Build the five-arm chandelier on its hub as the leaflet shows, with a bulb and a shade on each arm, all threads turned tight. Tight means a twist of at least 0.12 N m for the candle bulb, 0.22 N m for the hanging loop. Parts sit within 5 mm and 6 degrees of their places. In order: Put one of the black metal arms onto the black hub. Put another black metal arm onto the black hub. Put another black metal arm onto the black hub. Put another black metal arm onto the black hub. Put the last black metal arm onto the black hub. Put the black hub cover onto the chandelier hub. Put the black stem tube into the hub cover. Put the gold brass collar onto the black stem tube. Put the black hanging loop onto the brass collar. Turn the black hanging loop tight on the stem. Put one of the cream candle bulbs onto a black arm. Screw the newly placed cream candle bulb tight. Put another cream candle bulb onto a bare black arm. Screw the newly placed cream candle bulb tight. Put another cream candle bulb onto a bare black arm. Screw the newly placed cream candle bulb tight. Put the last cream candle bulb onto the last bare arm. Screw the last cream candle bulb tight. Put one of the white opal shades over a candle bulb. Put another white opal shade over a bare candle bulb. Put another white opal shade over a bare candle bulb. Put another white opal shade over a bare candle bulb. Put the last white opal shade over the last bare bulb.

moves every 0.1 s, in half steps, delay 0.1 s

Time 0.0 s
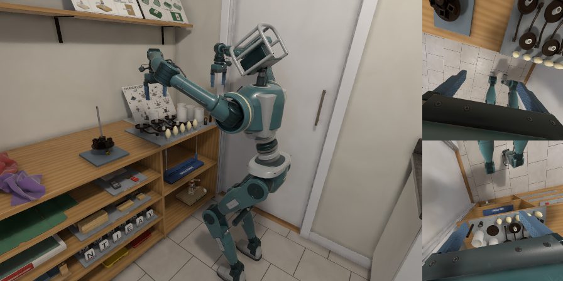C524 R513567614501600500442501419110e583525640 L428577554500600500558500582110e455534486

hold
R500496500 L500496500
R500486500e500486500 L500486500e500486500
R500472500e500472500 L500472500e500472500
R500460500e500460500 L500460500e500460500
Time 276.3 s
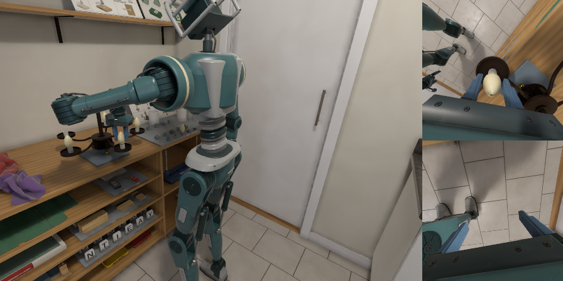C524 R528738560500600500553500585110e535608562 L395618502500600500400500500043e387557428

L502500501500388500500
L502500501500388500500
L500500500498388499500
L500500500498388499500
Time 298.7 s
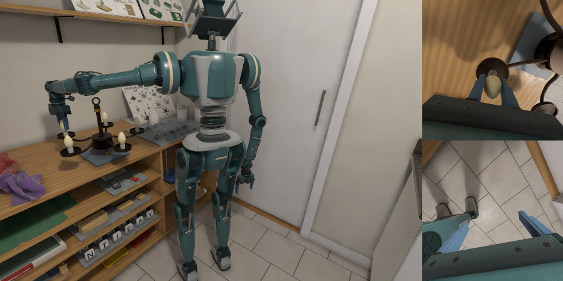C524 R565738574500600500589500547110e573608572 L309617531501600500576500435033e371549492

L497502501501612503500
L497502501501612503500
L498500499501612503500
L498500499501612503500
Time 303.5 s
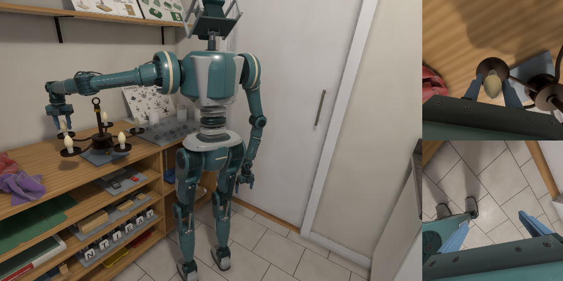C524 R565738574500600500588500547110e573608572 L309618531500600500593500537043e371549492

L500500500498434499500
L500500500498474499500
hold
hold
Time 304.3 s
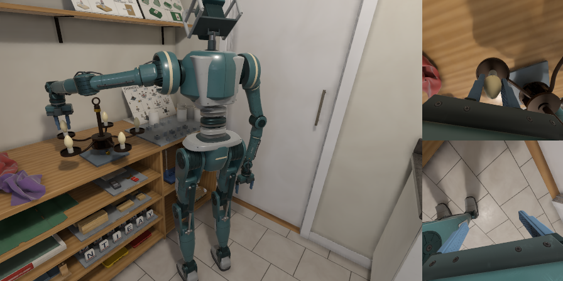C524 R565738574500600500589500547110e573608572 L309617531500600500599500516033e371549492

L500502500500614500500
L500502500502612501500
L500500500502612501492
L498500499499614502500
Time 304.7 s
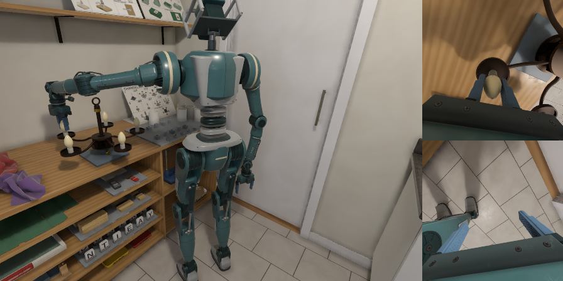C524 R565738574500600500589500547110e573608572 L309618531500600500578500438033e371549492

L498502499499612502500
L498502499500612500500
L498500499500614500500
L498500499499612502500
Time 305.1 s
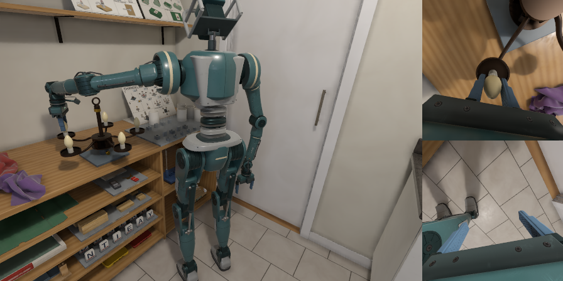C524 R565738574500600500589500547110e573608572 L309618532500600501507500400033e371549492

L498500499499614502500
L498502499501614503500
L498502499501612503500
L498502499501614503500
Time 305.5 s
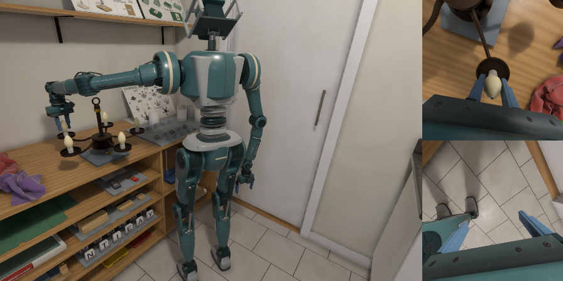C524 R565738574500600500589500547110e573608572 L309618531500600501432501427033e371549492

L498502499499612502500
L498502499499612502500
L498502499501614503500
L498502499500614504500
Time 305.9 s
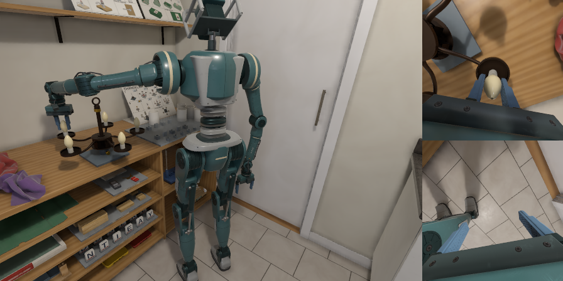C524 R565738574500600500589500547110e573608572 L309618531502600500400502501033e371550493

L498504499502612505500
L498504499502612505500
L499502502503614504500
L499502502501612503500e497490501
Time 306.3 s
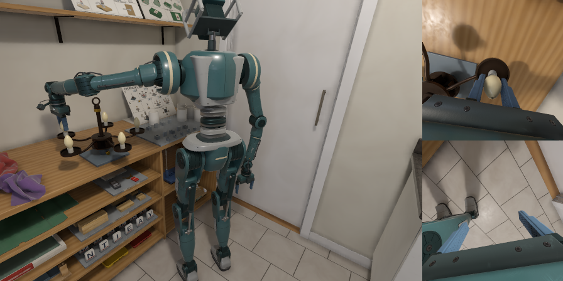C524 R565738574500600500589500547110e573608572 L309618531501600500433501574033e371550492

L499502502501614503500
L500502500502614501500
L500502500502612501500
L500502500502596501510
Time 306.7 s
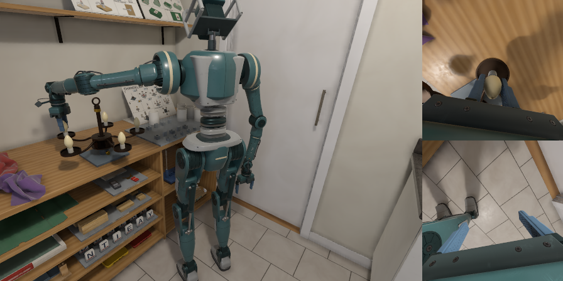C524 R565738574500600500589500547110e573608572 L309618531500600500509500600033e371548492

L500502500500522500500
L500502500498438499500
L502500501498396499500
L500500500498388499500
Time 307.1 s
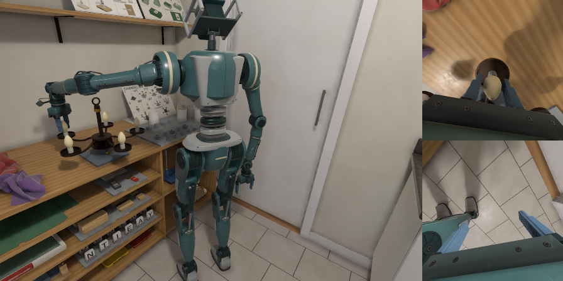C524 R565738574500600500589500547110e573608572 L309618531500600500486500599043e371549492

L500500500500388500500
L500500500500386500500
L500498500499386497500
L500498500499386497500
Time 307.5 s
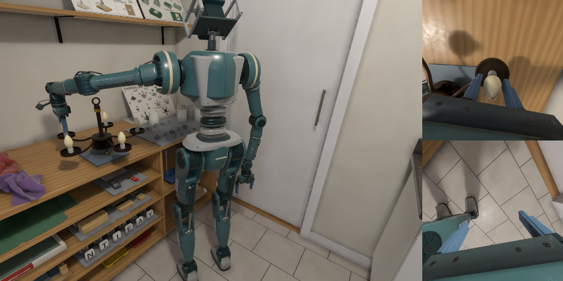C524 R565738574500600500589500547110e573608572 L309618531500600500417500556043e371549493

L500500500500388500500
L501500498500388500500
L500500500498386499500
L499500502498400499486
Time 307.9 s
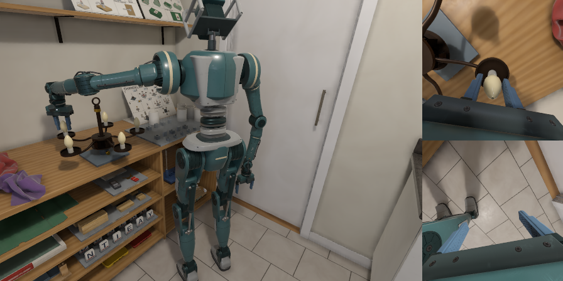C524 R565738574500600500589500547110e573608572 L309618531500600500403500477043e371549492

L499500502500476500500
L501500498500554500500
L501500498502596501500
L500500500502604501500
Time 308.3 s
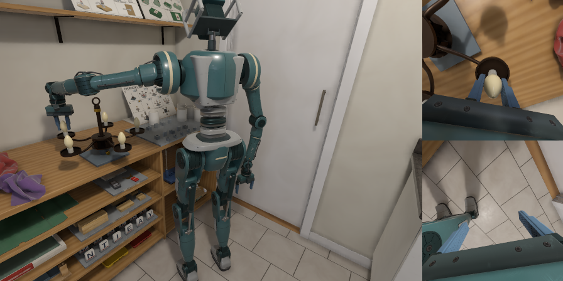C524 R565738574500600500589500547110e573608572 L309618531500600500400500496034e371549492

L500500500500604500495
L498500499500604500500
L498500499500602500500
L498500499500604500500
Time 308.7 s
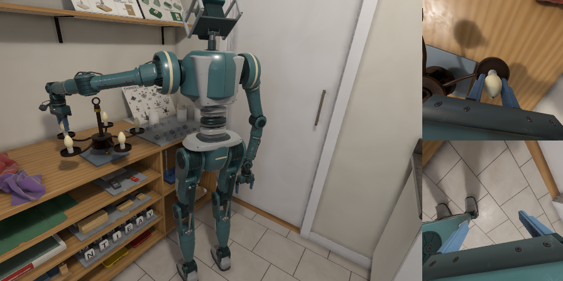C524 R565738574500600500589500547110e573608572 L309618532500600500424500565034e371549492

L498500499500604500500
L498500499500604500500
L497498496499604502500
L497500496499602502500
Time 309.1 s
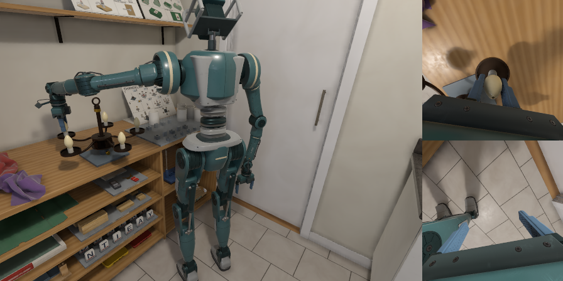C524 R565738574500600500589500547110e573608572 L309618532500600500489500599034e371549492

L501502498500582500500
L503500499500558500500
L501500498500538500500
L501500498500524500500
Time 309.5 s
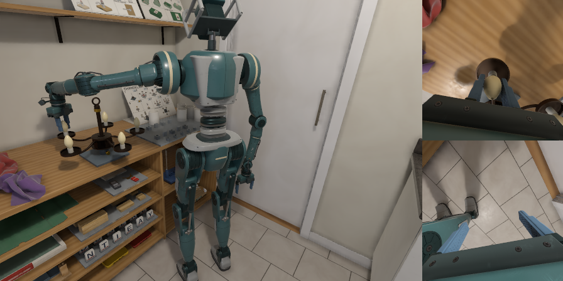C524 R565738574500600500589500547110e573608572 L309618532500600500533500594034e371549492

hold
hold
L501500498500502500514
hold
